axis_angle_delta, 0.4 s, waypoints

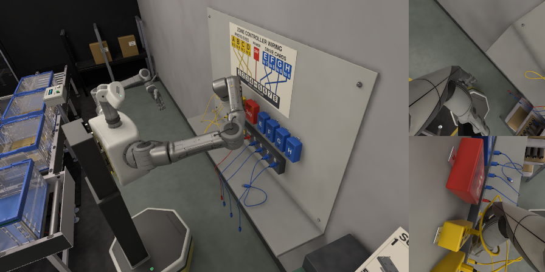R 711 -121 1060, 62 48 -62, -19 -68 -71, 4, tips 17 36 121, 20 66 123, 7 47 75, -11 44 67. L 464 408 990, -24 -89 -38, -37 -28 89, 104, tips 9 10 133, 25 -112 135, 6 -113 135, -11 -113 131. Base. Camera -129 -1095 1856, 42 68 -60, 81 -58 -10

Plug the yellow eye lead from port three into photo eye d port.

right position: -1.4 -0.2 0.5; rotation: -0.15 0.30 0.94 0.5; gripper: 1.2; thumb: -0.2 -0.6 0.1; index: -0.2 0.5 0.1; middle: 0.0 0.0 0.5; ring: 0.0 -0.1 0.4
left position: -0.1 0.0 0.0; rotation: 0.31 -0.94 -0.12 0.1; index: 0.0 0.0 0.0; middle: 0.0 0.0 0.0
base: 0.0 0.0 0.0
